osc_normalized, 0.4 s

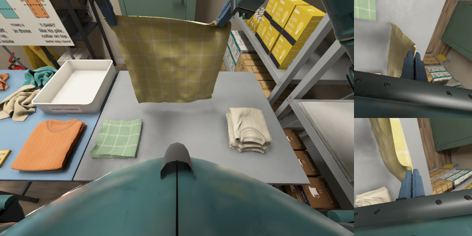R 553 -122 1199, 52 24 -82, 85 -5 52, 2. L 555 177 1198, 35 -4 -93, 94 1 35, 2. Base. Head 0 53. Camera 104 0 1346, 61 0 -79, 0 -100 0

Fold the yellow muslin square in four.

[-0.005, -0.155, -0.010, -0.008, 0.039, -0.001, 1.00, -0.006, -0.149, -0.014, -0.036, 0.006, -0.011, 1.00, 0.000, 0.000, 0.000, 0.000, 0.000]
